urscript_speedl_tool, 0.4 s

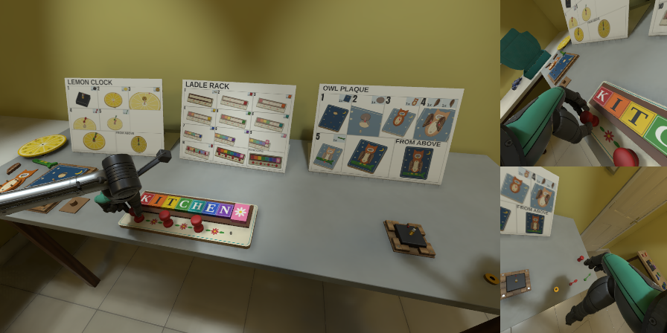R 474 224 183, 0 100 -1, 84 1 54, 96, tips 15 -12 123, 21 106 124, 4 106 125, -13 107 122, -28 104 102. L -327 437 356, -3 100 2, 83 4 -56, 20, tips 16 -31 123, 24 -66 125, 6 -65 124, -10 -40 64, -21 -39 58. Base. Head 11 32. Camera 494, -2 63 77, 100 3 0

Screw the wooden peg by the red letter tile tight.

speedl(in_tool([0.000, 0.000, 0.000, 0.00, 0.00, 0.00]), a=5) # right
rq_move(0) # right
set_thumb([0.000, 0.000, 0.000]) # right
set_index([0.000, 0.000, 0.000]) # right
set_middle([0.000, 0.000, 0.000]) # right
set_ring([0.000, 0.000, 0.000]) # right
set_little([0.000, 0.000, 0.000]) # right
speedl(in_tool([0.000, -0.002, 0.000, 0.00, -0.01, 0.48]), a=5) # left
rq_move(245) # left
set_thumb([-0.001, -0.007, -0.001]) # left
set_index([-0.002, 0.006, -0.002]) # left
set_middle([0.001, 0.007, -0.001]) # left
set_ring([0.000, 0.000, -0.011]) # left
set_little([0.002, -0.002, -0.007]) # left
set_base([0.000, 0.000, 0.000])
set_head([0.00, 0.00])
